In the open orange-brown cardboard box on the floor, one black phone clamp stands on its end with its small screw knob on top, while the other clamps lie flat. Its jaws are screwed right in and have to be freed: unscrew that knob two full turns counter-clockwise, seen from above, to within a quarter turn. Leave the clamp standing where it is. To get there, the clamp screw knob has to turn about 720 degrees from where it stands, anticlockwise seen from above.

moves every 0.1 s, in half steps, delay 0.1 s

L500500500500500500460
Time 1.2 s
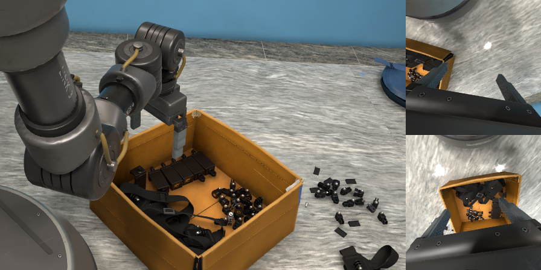C540 R491676451500600500426500567110e468620376 L410673495500600500426500567110e362624434

R509494500 L515500501500500500460
R520486502501500498500 L538500502500500500460
R538476502 L569496503
R548470504504500497500 L593494505500500500460
R557464504504500497500 L605490507500508500460
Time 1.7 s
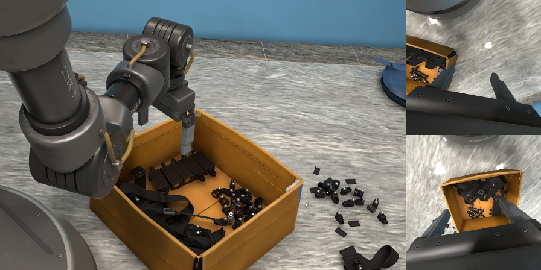C540 R496673451501600501426500567110e470620377 L420672496500600500426500567073e366624438

R559462505504500497500 L608486507500520500460
R559462505504500497500 L611482506501530498470
R559462505502500496500 L611480506499536497500
R558462502502500496500 L611476506498540499500
R559462505505500496500 L611472506500542500500
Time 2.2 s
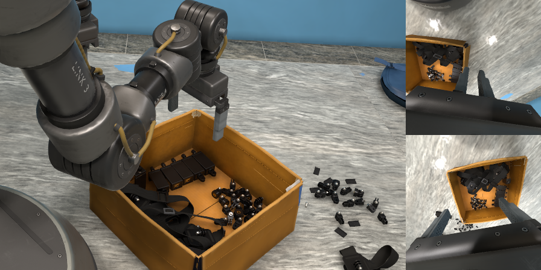C540 R511663452503600504426500567110e476618380 L448669498500600500443500582021e383621451

R557462504 L609468505500542500500
R559462505502500496500 L609464505501542498500
R553466504502500496500 L597466505499542497500
R542474502502500496500 L577472505500540500500
R526482503 L548480504500530500500
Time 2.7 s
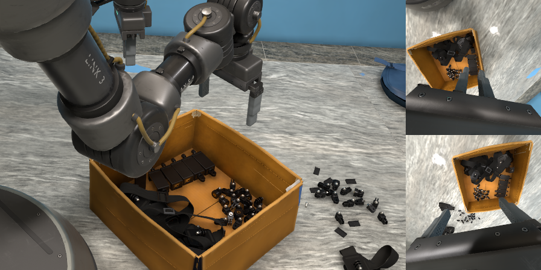C540 R525654453506600507426500567110e483615384 L475661499500600500477500597021e406612461

R511492501501500498500 L522490501501516498500
hold
hold
hold
L498502499
R500504500 L498506499
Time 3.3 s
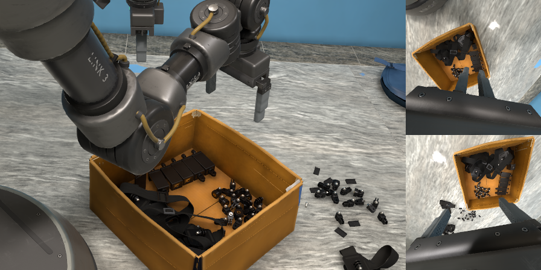C540 R528653454507599507426500567110e484614385 L479659500500600500487500599021e411608463

R500514500e500514500 L500514500e502514501
R500526500e500528500 L500524500e502526501
R500536500e500538500 L500534500e501538498
R500540500e500542500 L500542500e500542500
R500548500e498546499 L500550500e500544500
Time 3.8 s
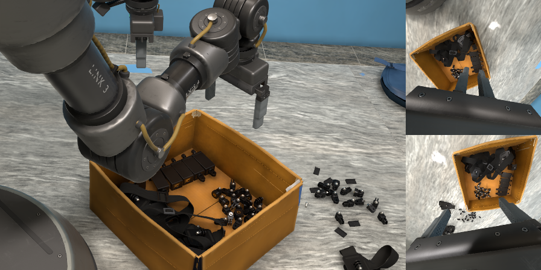C540 R528658454507600507426500567110e484619385 L479664500500600500487500599021e411613463

R500556500e498546499 L500556500e499546502
R500550500e498544499 L500550500e500544500
R500544500e500544500 L500544500e500544500
R500540500e500544500 L500540500e501544498
R500544500e500544500 L500542500e501544498
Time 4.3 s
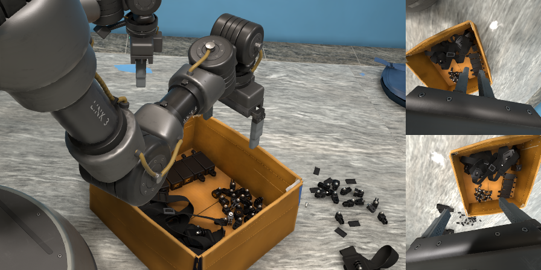C540 R528670454507600507426500567110e484631385 L479677500500600500487500599021e411624464

R500546500e500544500 L500546500e500544500
R500542500e500544500 L500544500e500544500
R500544500e500544500 L500544500e500544500
R500542500e500544500 L500542500e501544498
R500544500e500544500 L500544500e500544500
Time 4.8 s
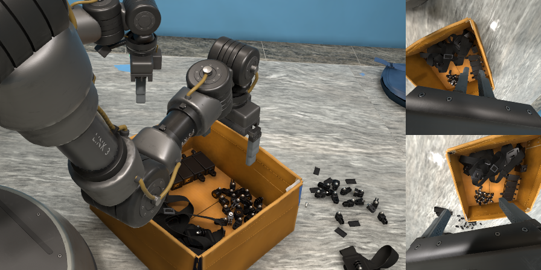C540 R528682454507599507426500567110e484642385 L479688500500600500487500599021e411635464

R500540500e500544500 L500542500e500544500
R500544500e500544500 L500544500e500544500
R500546500e500544500 L500544500e500544500
R500542500e500544500 L500542500e501544498
R500544500e500544500 L500544500e500544500
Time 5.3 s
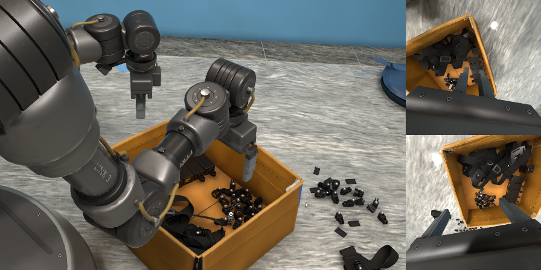C540 R528693454507600507426500567110e484653385 L479699500500600500487500599021e411647464

R500542500e500544500 L500544500e500544500
R500544500e500544500 L500544500e500544500
R500542500e500544500 L500542500e500544500
R500542500e500544500 L500540500e500544500
R500544500e500544500 L500544500e500544500
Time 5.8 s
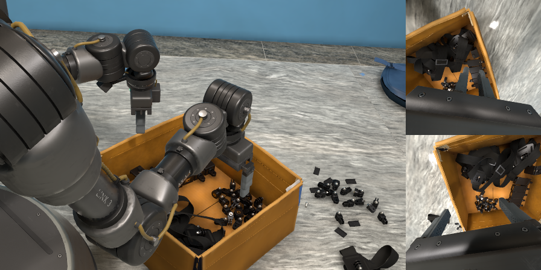C540 R528704454507600507426500567110e484665385 L479711500500600500487500599021e411658464

R500544500e500544500 L500544500e500544500
R500538500e500544500 L498538499e501544498
R500526500e502540501 L500526500e501540498
R500516500e502526501 L500516500e501526498
Re500510500 L500508500e503510499
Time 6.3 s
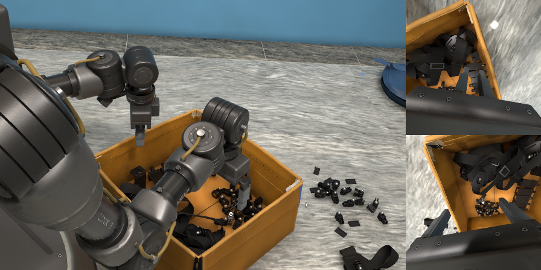C540 R528714454507599507426500567110e484676385 L479720500500600500487500599021e411669463

R500502500
hold
hold
hold
L505510503500516500500
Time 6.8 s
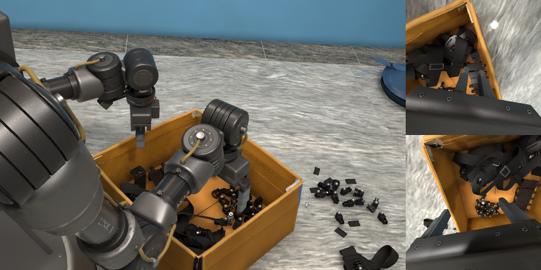C540 R528715454507599507426500567110e484677385 L479721500500600500487500599021e411670463

L510518503500536500500
L508514502500564500500
L502506501500588500500
L500500500500602500500
L500500500500604500500
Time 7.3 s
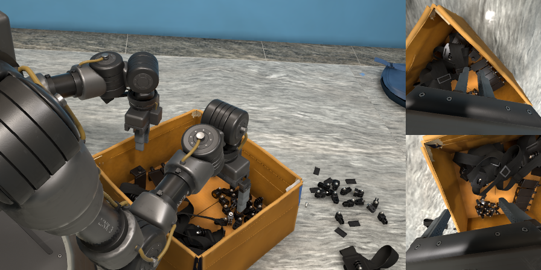C540 R528715454507599507426500567110e484677385 L480724500500600500537500593021e412669466

L500500500500604500500
L500500500499604502500e509488516
L500500500500604500500
L501500498500604500500
L500500500500602500500
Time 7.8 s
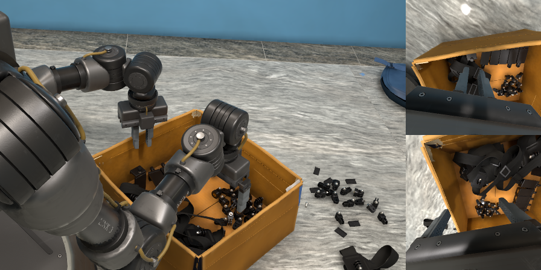C540 R528715454507600507426500567110e484677385 L480724500500600500597500526021e415666470

L502498501500602500500
L499500502499602502500
L497500501499602502500
L500500500498602499500e506482522
L500506500498600499500
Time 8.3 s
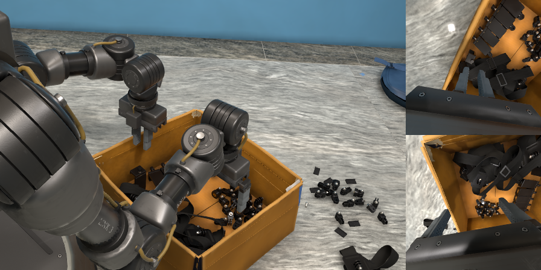C540 R528715454507599507426500567110e484677385 L480724500500600501579501439021e417659478

L501542498498580499500
L500574500500556500500
L498582499500544500500
L500560500500540500500
L501532503501538498500
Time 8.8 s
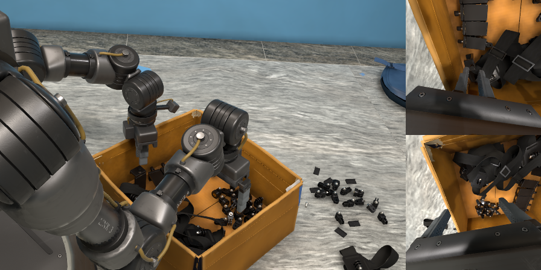C540 R528715454507600507426500567110e484677385 L480737500500600500531500405021e417656484

L502512501501534498500e502498501
L502500501501522498500
hold
L500500500500500500500
hold
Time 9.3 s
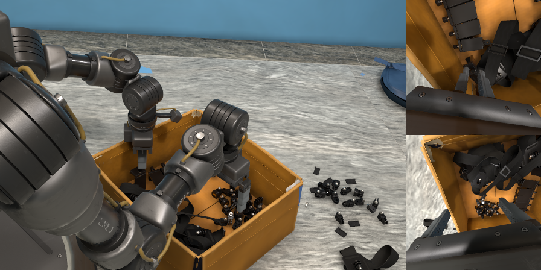C540 R528715454507599507426500567110e484677385 L480740500500600500511500401021e418655484

L500500500
L497502501
L496506500
L496510500
L496510498
L496510498
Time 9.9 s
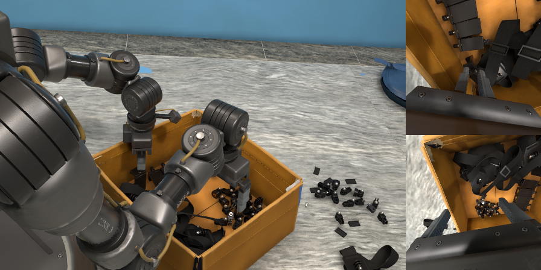C540 R528715454507599507426500567110e484677385 L480741500500600500511500401021e418655484

L496510500
L497510501
L500510500
L501510498
L500510500
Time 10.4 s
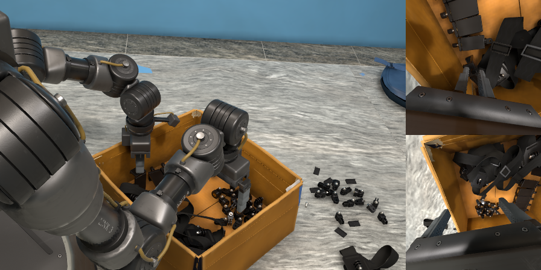C540 R528715454507599507426500567110e484677385 L479743500500600500511500401021e418656484

L500508500
L500504500
hold
hold
L500500500500500500493
hold
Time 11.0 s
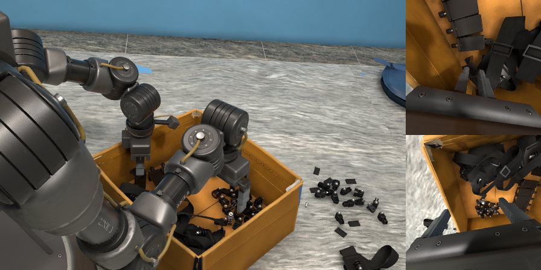C540 R528715454507599507426500567110e484677385 L479745500500600500511500401021e418655483

L500500500500500500493
L500500500500500500494
hold
hold
L502498501500500500496
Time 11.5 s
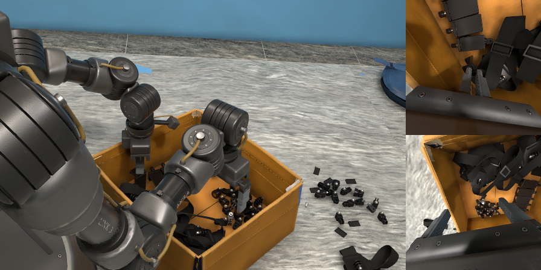C540 R528715454507599507426500567110e484677385 L479745500500600500511500401010e418655483

hold
L500500500500500500496
L498506499
L496508498
L496508498
L496510498500476500500
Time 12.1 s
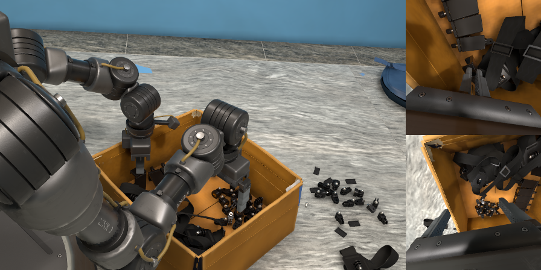C540 R528715454507599507426500567110e484677385 L479745500500600500511500401010e419655483

L496510498500430500500
L496510498500396500500e478534477
L496510498500384500500e476538469
L496510498500380500500e479536463
L496510498500378500500e483532464
